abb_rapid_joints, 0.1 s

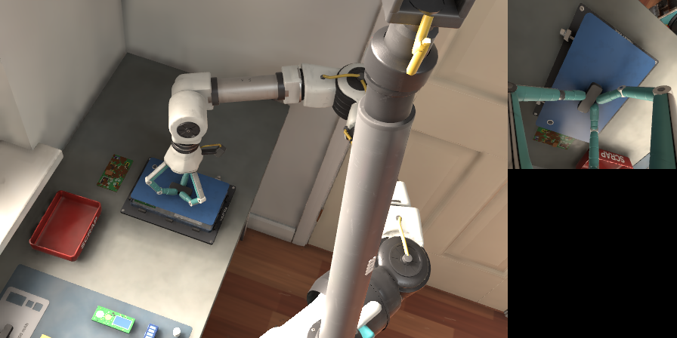R joints 109 38 -102 95 -81 80 113, 561 -81 801, -2 8 -100, -55 83 8, 17, tips 0 -19 167, 9 9 165, -9 9 165. Torso joints 208. Camera -29 344 2037, 37 -42 -83, -62 -77 11
MoveAbsJ [108.7,37.8,-101.8,95.2,-81.1,79.7,112.6], vmax, fine, tool0;
g_MoveTo 17.1;
Set_thumb [0.0,-18.8,166.7];
Set_index [8.6,9.5,165.4];
Set_middle [-9.2,9.4,165.5];
Set_torso [208.2];

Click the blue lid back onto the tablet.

MoveAbsJ [107.9,37.7,-102.0,95.6,-81.6,78.6,112.8], vmax, fine, tool0;
g_MoveTo 2.2;
Set_thumb [0.0,-8.2,161.8];
Set_index [4.5,1.6,161.4];
Set_middle [-5.2,2.4,161.5];
